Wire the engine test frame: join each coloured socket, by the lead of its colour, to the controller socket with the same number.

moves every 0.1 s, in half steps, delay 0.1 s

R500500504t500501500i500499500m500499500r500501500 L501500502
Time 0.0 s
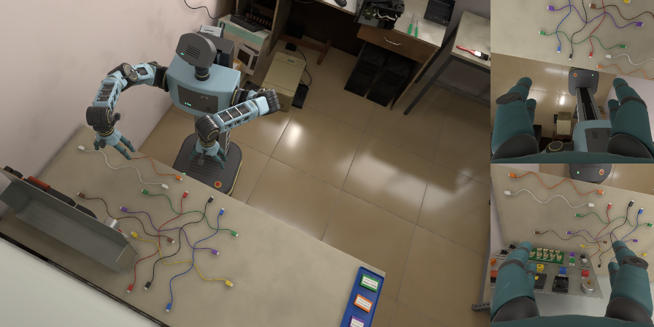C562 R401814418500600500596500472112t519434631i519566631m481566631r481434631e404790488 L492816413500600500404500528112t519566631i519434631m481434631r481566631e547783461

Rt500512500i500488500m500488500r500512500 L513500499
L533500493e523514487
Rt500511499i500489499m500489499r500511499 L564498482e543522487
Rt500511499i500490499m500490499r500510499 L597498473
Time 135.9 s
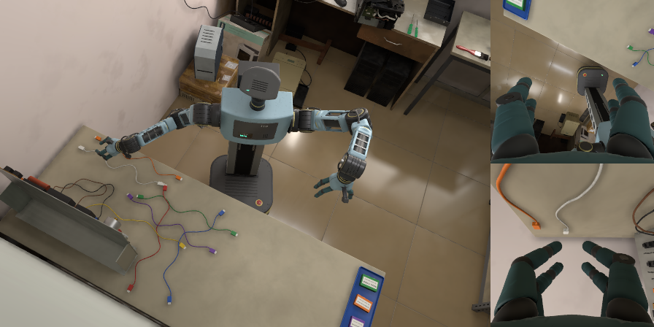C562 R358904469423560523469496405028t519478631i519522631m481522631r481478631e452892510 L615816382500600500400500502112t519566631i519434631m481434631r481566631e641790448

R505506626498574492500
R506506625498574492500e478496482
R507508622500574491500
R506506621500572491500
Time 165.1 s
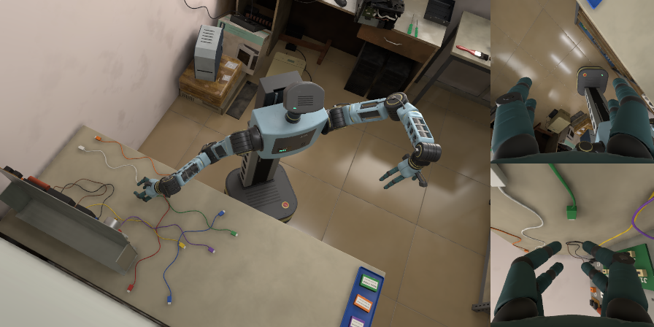C562 R411908415426566515480500402029t518477631i519522631m481522631r481478631e495896464 L684816399500600500405500467112t519566631i519434631m481434631r481566631e686790469

R483572507
R485566506499500503500
R487554505
R490540506
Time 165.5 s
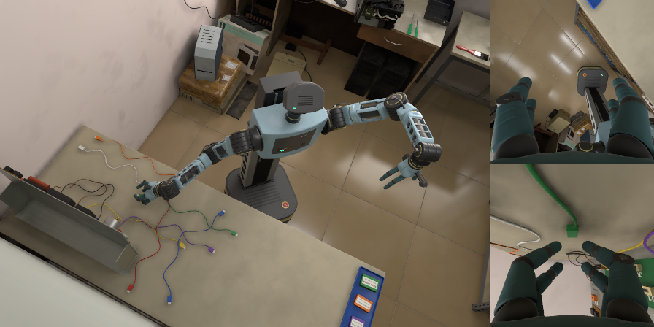C562 R408920415426565516479500402029t518477631i519522631m481522631r481478631e497898464 L684816399500600500405500467112t519566631i519434631m481434631r481566631e686790469

R493524504
R498510504
hold
hold
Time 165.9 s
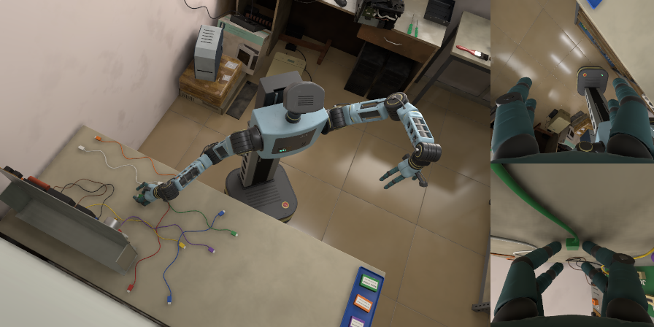C562 R406924416425564515480500402029t518477631i519522631m481522631r481478631e498898464 L685816399500600500405500467112t519566631i519434631m481434631r481566631e686790469

hold
R499502503t500505500i500495500m500495500r500505500
R501500502
Rt500505500m500495500r500505500
Rt500505500i500494500m500495500r500505500
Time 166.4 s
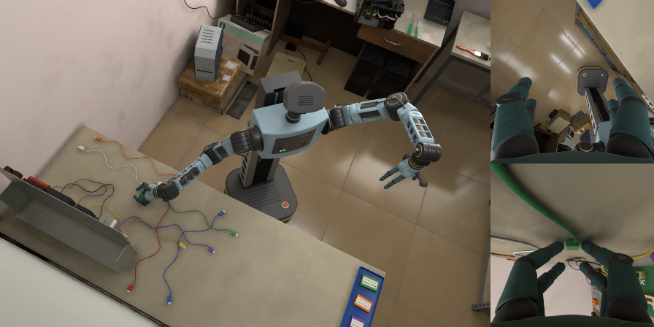C562 R407924416425564515480499402023t518482631i519520631m481518631r481482631e498898464 L685816399500600500405500467112t519566631i519434631m481434631r481566631e686790469

Rt500505500i500494500m500495500r500505500
Rt500505500i500494500m500495500r500505500
R499500503t500501500i500496500m500495500r500505500
R499500503i500498499m500495500r500505500
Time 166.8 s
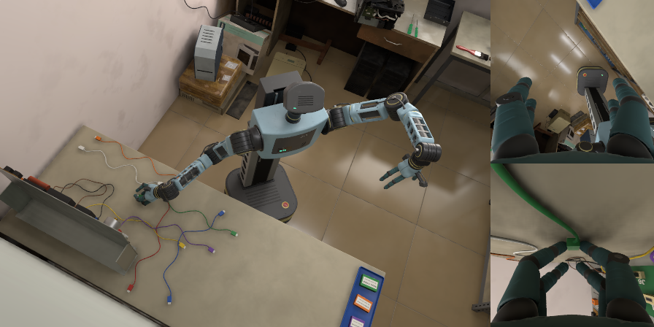C562 R407924416425564515480499402016t518486632i519518632m481513631r481487631e498898464 L685816399500600500405500467112t519566631i519434631m481434631r481566631e686790469

Rm500495500r500505500
Rm500495500r500505500
R499498503m500495500r500505500
R501496502t500509497i500486495m500489495r500511495
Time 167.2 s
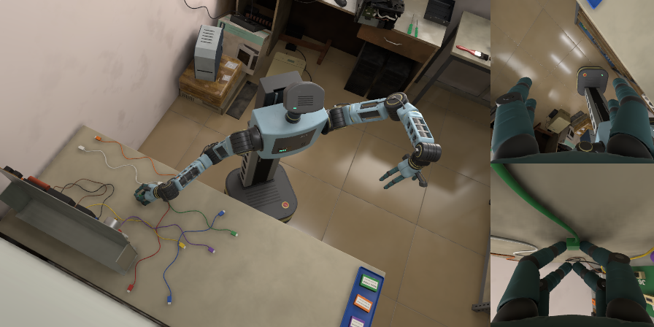C562 R407924416425565515480499402016t518485631i519518632m481507631r481493631e498898464 L684816399500600500405500467112t519566631i519434631m481434631r481566631e686790469

R503490501t500524487i500464479m500468477r500531477
R505480502t500530482i500457470m500462467r500538468
R509464500t500524487i500464478m500469476r500531477
R512452500t501518492i500470484m500475483r500524484
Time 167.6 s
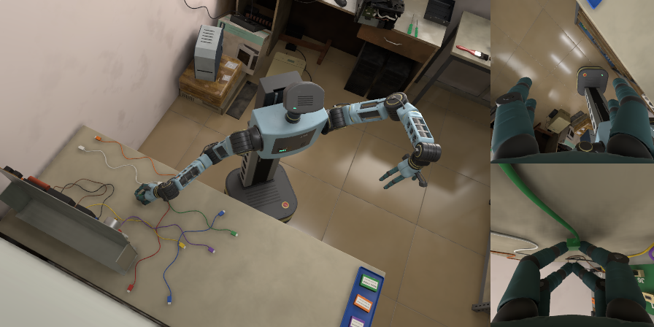C562 R407922416425565515480500402011t518488630i519516631m481505630r481495630e498898464 L684816399500600500405500467112t519566631i519434631m481434631r481566631e686790469

R511450499
R510456501t500518491
R507472501
hold
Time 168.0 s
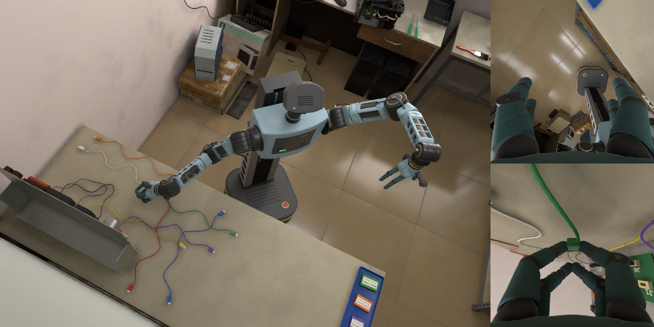C562 R409915415425565515480500402012t519488630i519516631m481505630r481495630e497897465 L684816399500600500405500467112t519566631i519434631m481434631r481566631e686790469

hold
hold
hold
R495488496501490502500
R491474489499478503500
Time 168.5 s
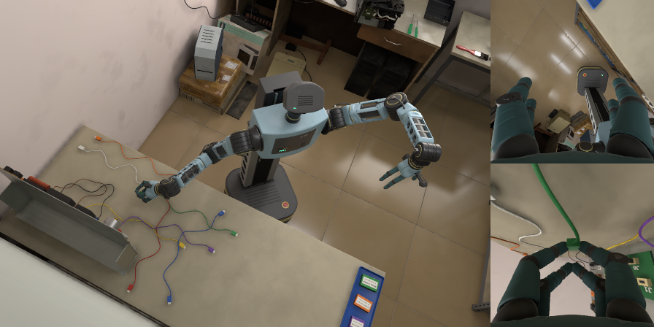C562 R409914415425565515480500402012t518488630i519516631m481505630r481495630e497897464 L684816399500600500405500467112t519566631i519434631m481434631r481566631e686790469

R485454478498460505500e487478537
R482438473499448507500
R479426466499438510500t500520490i500467481m500472480r500527481
R477422463499434510500t500524487i500462476m500468475r500532476
